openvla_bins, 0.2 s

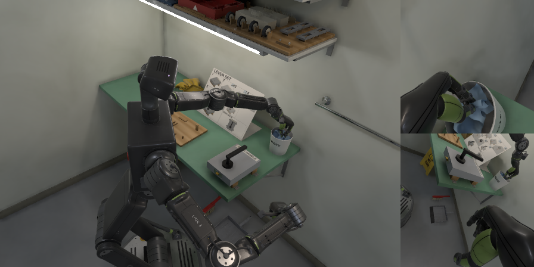R 293 357 1210, -3 78 63, 0 -63 78, 40, tips 15 9 125, 15 85 125, 6 44 74, -10 40 66, -21 39 59. L 462 8 1665, -3 78 62, -98 10 -17, 0, tips 16 -38 125, 23 -49 125, 8 -47 125, -10 -43 56, -22 -42 51. Base. Camera 1147, 4 -78 -63

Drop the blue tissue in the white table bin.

128 128 128 128 128 128 108 128 128 128 128 128 128 128 128 128 128 128 128 128 128 128 127 132 132 128 128 128 0 128 128 128 128 128 128 128 128 128 128 128 128 128 128 128 128 128 128
